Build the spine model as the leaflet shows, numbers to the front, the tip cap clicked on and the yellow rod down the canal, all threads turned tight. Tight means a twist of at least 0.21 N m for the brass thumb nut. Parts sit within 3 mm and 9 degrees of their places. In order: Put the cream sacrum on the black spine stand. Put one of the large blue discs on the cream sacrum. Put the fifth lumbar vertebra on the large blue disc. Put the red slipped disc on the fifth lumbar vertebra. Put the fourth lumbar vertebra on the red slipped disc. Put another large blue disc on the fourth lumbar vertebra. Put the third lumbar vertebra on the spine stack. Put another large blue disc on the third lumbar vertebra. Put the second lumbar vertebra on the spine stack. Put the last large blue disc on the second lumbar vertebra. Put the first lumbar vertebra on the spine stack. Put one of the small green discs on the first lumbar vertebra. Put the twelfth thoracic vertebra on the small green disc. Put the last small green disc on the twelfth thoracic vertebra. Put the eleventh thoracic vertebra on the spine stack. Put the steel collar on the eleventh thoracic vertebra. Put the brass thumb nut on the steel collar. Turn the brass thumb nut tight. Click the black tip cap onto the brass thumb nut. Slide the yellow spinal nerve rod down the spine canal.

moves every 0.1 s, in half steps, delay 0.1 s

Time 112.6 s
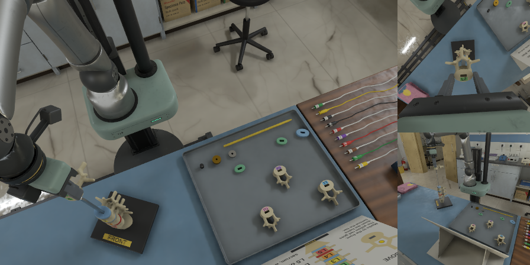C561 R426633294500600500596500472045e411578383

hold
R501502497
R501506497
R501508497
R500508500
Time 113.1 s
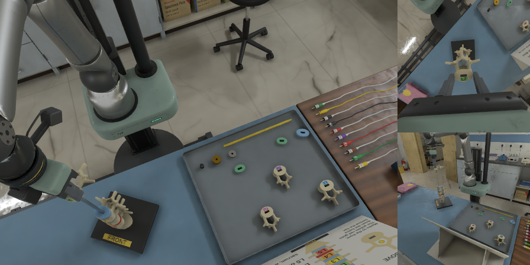C561 R426634293500600500596500472045e410578382

hold
hold
hold
R500522500
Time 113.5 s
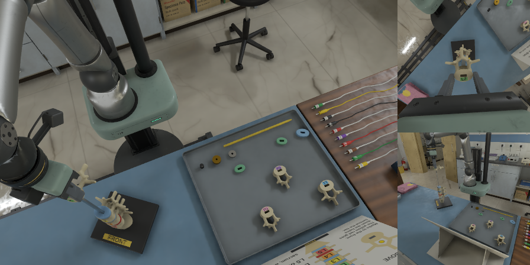C561 R426635293500600500596500472045e411578382

R500544500
R500556500
R500560500
R499554498
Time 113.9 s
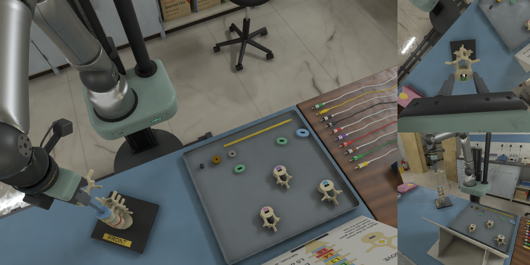C561 R426646294500600500596500472045e410578382

R500542500502500499500
R500522500514500495500
R500506500529500493500
R500502500537500490500
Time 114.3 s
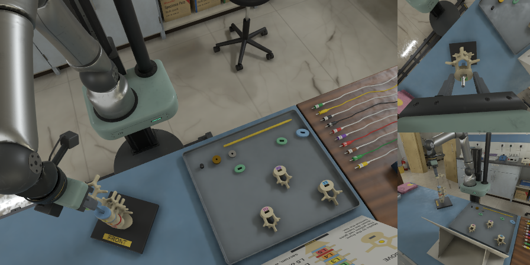C561 R426652294503599511596500472045e410580375

R501502502537500490500
R501502502535500488500
R501502502535500488500
R501502502537500490500
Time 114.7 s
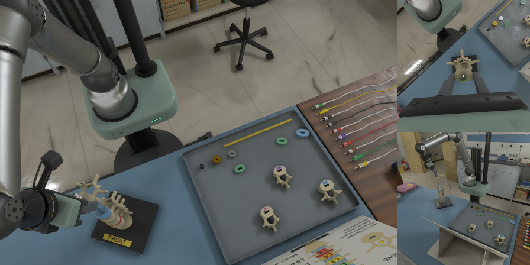C561 R426652294512592538596499472045e408585360

R501500502533500492500
R501500502518500495500
hold
R501500502498500501500
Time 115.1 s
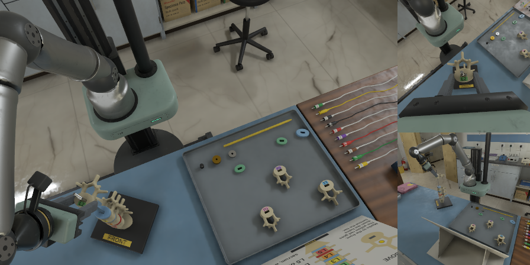C561 R426652294515585551596500472045e407589353

hold
hold
R501528502
R501558502
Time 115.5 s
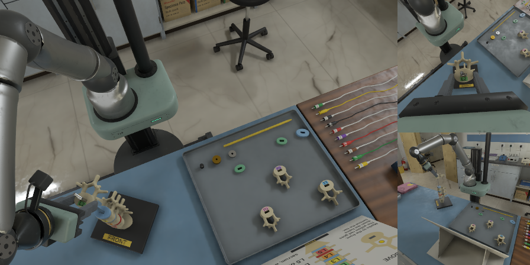C561 R426653294515585550596500472045e407589353

R500576500
R500580500
R500564500
R501542502
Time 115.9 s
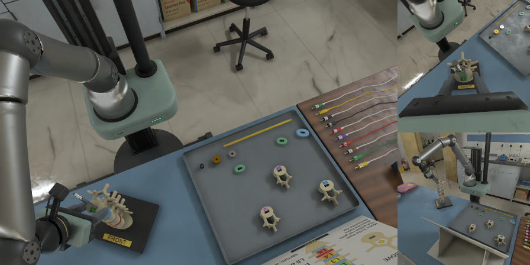C561 R426671294515585551596500472045e406592349

R501520502
R500506500
hold
hold
R500500500500500500513
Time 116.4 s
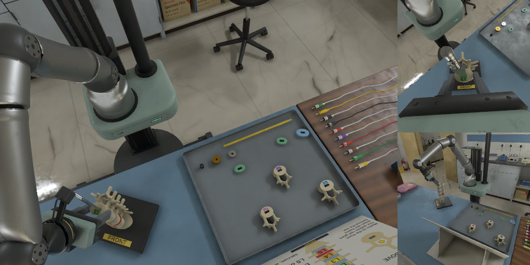C561 R426674294515585551596500472045e406592348

hold
hold
hold
R495496486
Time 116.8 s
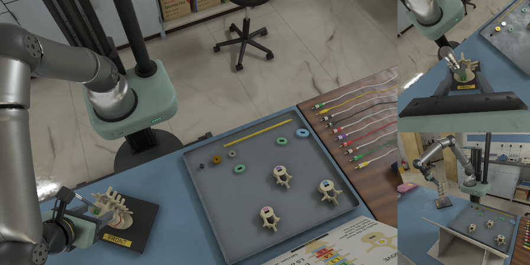C561 R426674294515585551596500472058e406592348

R488490457
R504492442499502498500
R542502445497508499500e522530461
R577510460494512502500
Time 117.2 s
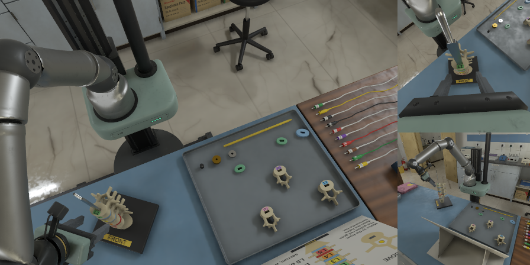C561 R429672283516585549595500469058e408598341

R597518475492514503500
R602522487492514503500
R607524490492514503500
R608524495492514503500
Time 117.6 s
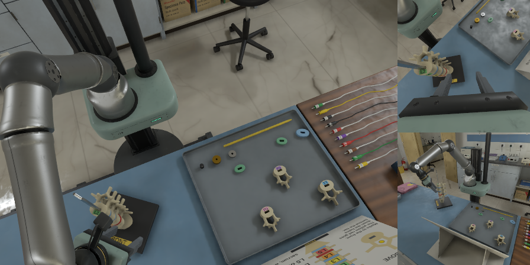C561 R451677279519588543591500459058e417601338

R607524505494512502500
R601524517494518502500
R587522528493532504500
R573518533493552504500
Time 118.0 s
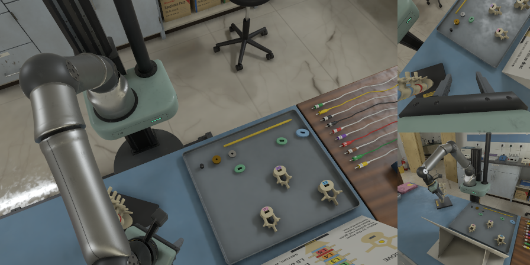C561 R473682282523591536583500445058e425600340

R560516532493576504500
R559516537493590507500
R569518552494592509500
R576522559497590509500
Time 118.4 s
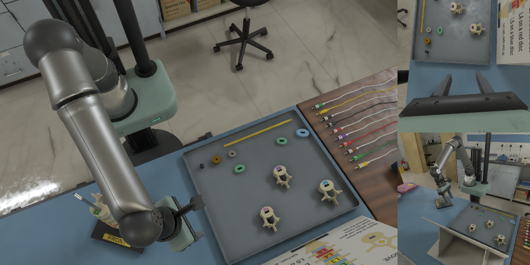C561 R488686291534593512534500406058e429591354

R573522562500590510500
R569522559500588510500
R566520559500584510500e558492565
R565520557501582509500e566500562
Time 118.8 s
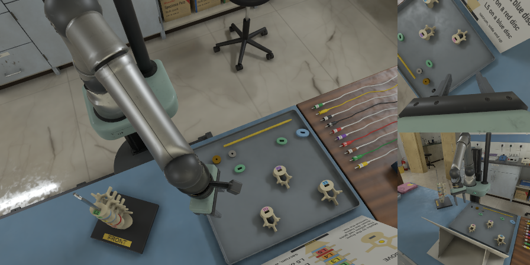C561 R504691305527596491468500405058e439587369

R566520559504582507500e570510557
R566522562504584507500
R569522567507588507500
R573522572508592504500
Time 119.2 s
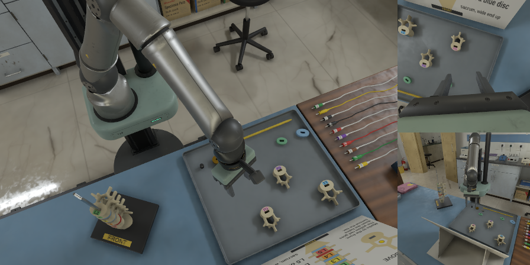C561 R519696318513597481417500444058e456590382

R574524573508594504500
R575524575509594503500
R575524575510592500500
R575524575509592499500
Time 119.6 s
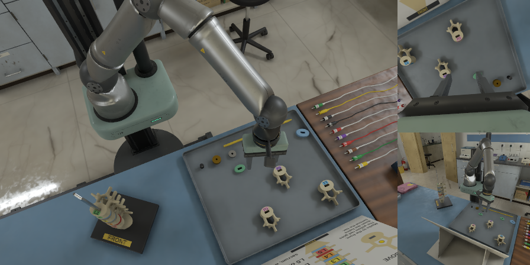C561 R534701333499599484400500504058e470598391

R575524575508594497500
R578524575508594494500
R578524575507592493500
R579524574506592491500
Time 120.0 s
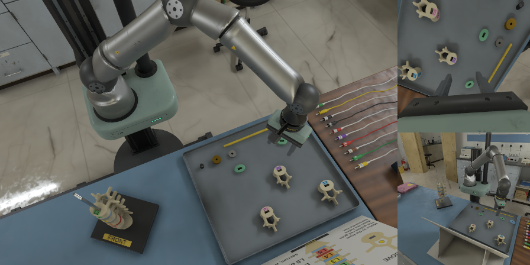C561 R553706352493600495434500575058e486615400

R578522573504592492500
R577522571503588491500
R566520559502576492500
R551514543500558493500e520540525
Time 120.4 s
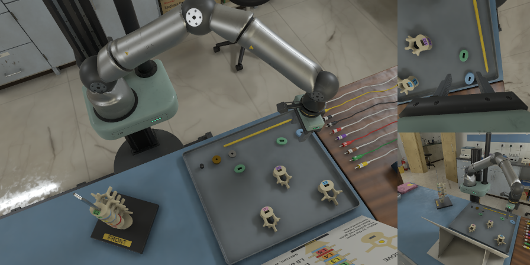C561 R568711366497600500488500599058e492624405

R528508524501534494500
hold
R502500499
hold
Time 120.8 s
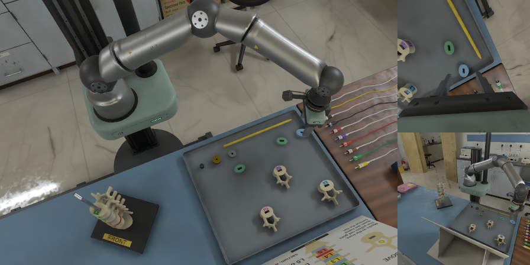C561 R574712370500600501509499600058e495630408

R500502500500500500485
R499516498
R499536498
R499546498498498501500
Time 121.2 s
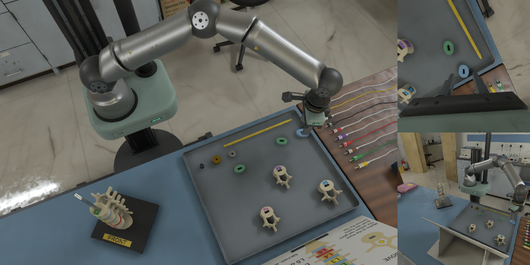C561 R574716370500600501509499600043e496631408

R499544498
R499538498
R499530498
R499516498
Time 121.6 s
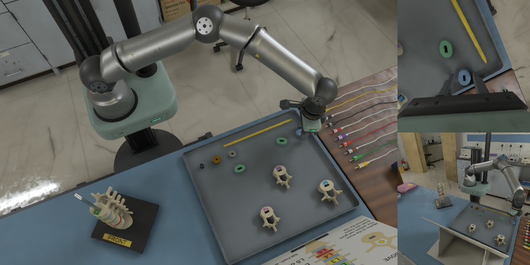C561 R573725370500600500508500600043e498635408

hold
hold
hold
R500500500500500500460
R500500500500500500460
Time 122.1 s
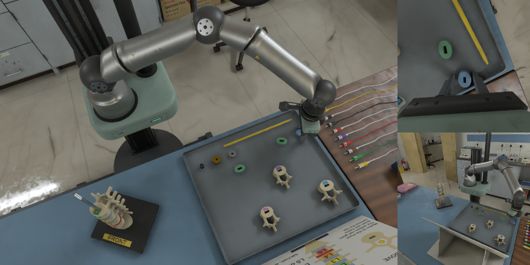C561 R573725369500600500508500600032e498635408

R500500500500500500468
hold
R500486500
R499458498
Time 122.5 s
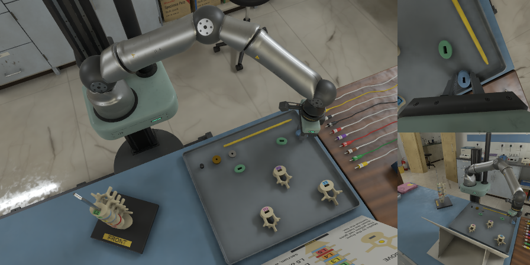C561 R573725369500600500508500600030e498636408

R491432494
R477420487
R459422475
R441430463500502500500
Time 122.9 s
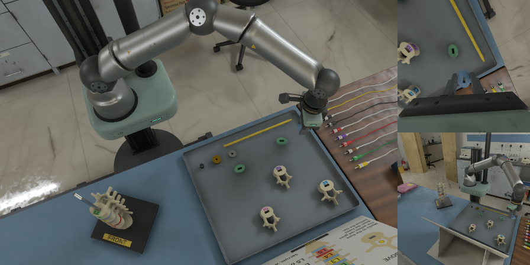C561 R570710367500600500508500600030e494627408

R428438454500504500500
R423442451501504502500e457440498
R423444451501504502500
R423446451
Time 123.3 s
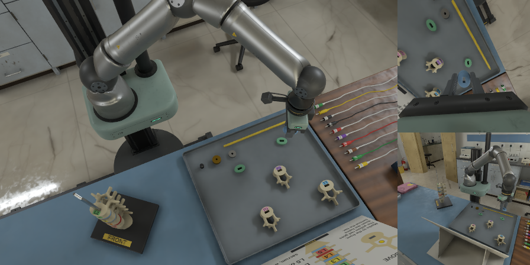C561 R554696357501600500511500599030e484612408

R422444449500502500500
R422444449498504501500
R422444449499504503500
R423446451501504502500
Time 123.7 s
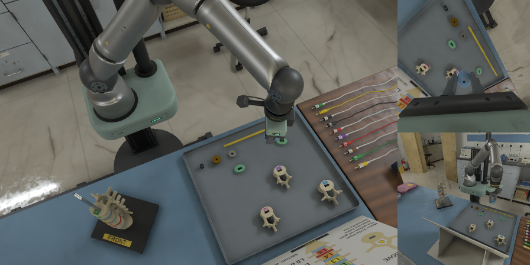C561 R534682345500600500514500599030e471598404

R423446451
R423446451500502500500
R425446449500504500500
R424444448
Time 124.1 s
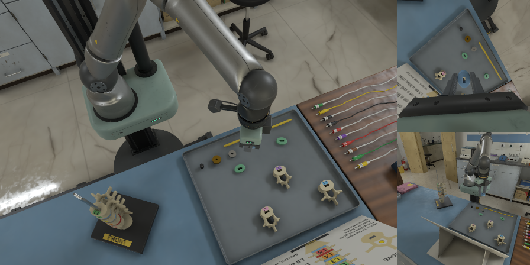C561 R517670333501600500516500599030e459590400

R423444451499504503500e458478488
R423444451e461482488
R423446451500502500500e460482484
R422446449500504500500
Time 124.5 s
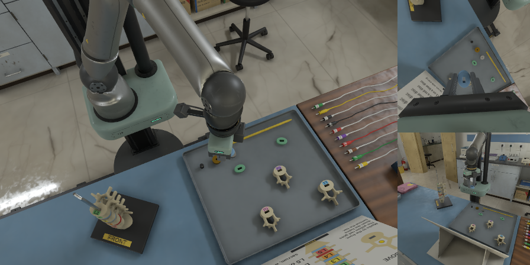C561 R499658322500600500518500598030e449585397

R423446451
R423446451500502500500
R422444449500504500500
R422444449
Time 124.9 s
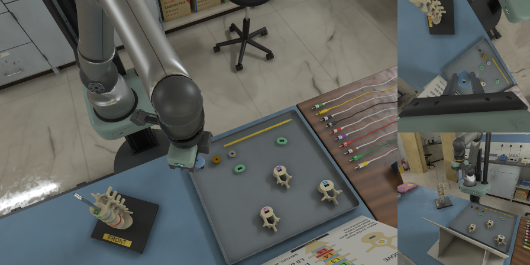C561 R481645311501600500521500598030e441582392

R421448452501504502500
R416454455501506502500
R412462458
R404472466498502501500
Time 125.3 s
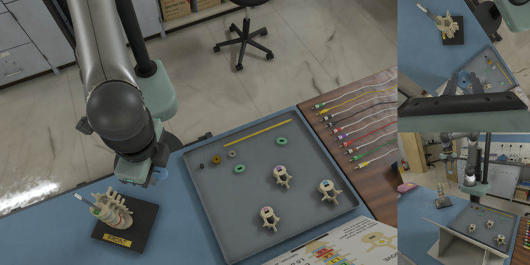C561 R463635301500600501524499597030e437581387

R400482474498504501500
R396492481e471492496
R395500484500502500500
R396504489500502500500
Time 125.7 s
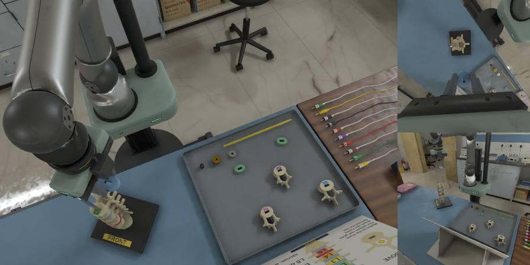C561 R440633297500600500526500597030e430579386

R407512491500504500500
R438528494
R469530497
R487516499
